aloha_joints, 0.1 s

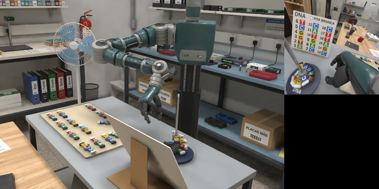R joints 74 47 -95 123 28 -84 132, 530 -96 977, 28 32 -90, 76 -65 1, 24, tips 15 20 124, 15 74 126, 6 44 74, -10 40 66, -22 39 59. Torso joints 763. Base. Camera 1581 106 1457, -92 -22 -33, -24 97 2
[1.298, 0.827, -1.653, 2.147, 0.480, -1.460, 2.303, 0.25, 0.015, 0.020, 0.124, 0.015, 0.074, 0.126, 0.006, 0.044, 0.074, -0.010, 0.040, 0.066, -0.022, 0.039, 0.059, 0.763, 0.000, 0.000, 0.000]

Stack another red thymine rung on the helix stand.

[1.311, 1.079, -1.693, 2.190, 0.470, -1.213, 2.161, 0.25, 0.015, 0.020, 0.124, 0.015, 0.074, 0.125, 0.006, 0.044, 0.074, -0.010, 0.040, 0.066, -0.021, 0.039, 0.059, 0.762, 0.000, 0.000, 0.000]
